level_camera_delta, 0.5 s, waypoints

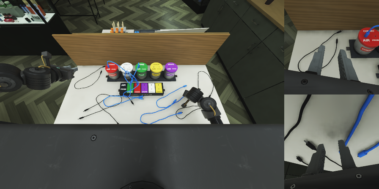R 380 672 324, 37 86 36, -83 13 54, 27. L -421 438 402, 0 59 81, 97 18 -14, 28. Base. Head 0 63. Camera 708, 0 89 46, 100 0 0

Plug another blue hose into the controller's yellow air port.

R502488545495540525500 L500500500 B500500500
